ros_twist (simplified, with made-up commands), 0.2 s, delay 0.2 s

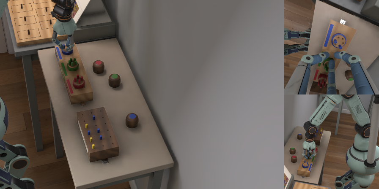R 360 218 121, 0 0 -100, 98 -19 0, 16, tips 0 -16 146, 13 8 147, -14 8 147. Base. Camera 85 -1274 1427, 28 63 -72, 94 -33 7

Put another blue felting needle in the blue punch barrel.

twist: {linear: {x: 0.012, y: -0.238, z: 0.000}, angular: {x: -0.02, y: 0.01, z: 0.07}}
gripper: {position: 0.016}
thumb: {thumb_x: 0.000, thumb_y: 0.000, thumb_z: 0.000}
index: {index_x: 0.000, index_y: 0.000, index_z: 0.000}
middle: {middle_x: 0.000, middle_y: 0.000, middle_z: 0.000}
cmd_vel: {linear: {x: 0.000, y: 0.000}, angular: {z: 0.00}}
